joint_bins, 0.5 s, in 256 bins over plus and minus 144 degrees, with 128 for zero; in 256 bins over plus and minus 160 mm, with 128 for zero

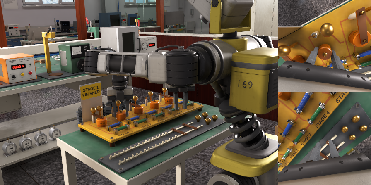R joints 68 37 -76 126 75 -100 120, 327 -103 83, 1 0 -100, -56 -83 0, 28. L joints 90 18 -105 74 -86 76 -162, 515 79 50, 0 0 -100, -60 -80 0, 42. Torso joints 389. Base. Camera -460 820 483, 73 -63 -27, -66 -75 -3

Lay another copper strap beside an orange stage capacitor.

125 128 121 134 121 131 109 65 128 128 128 128 128 128 128 78 128 128 128 128
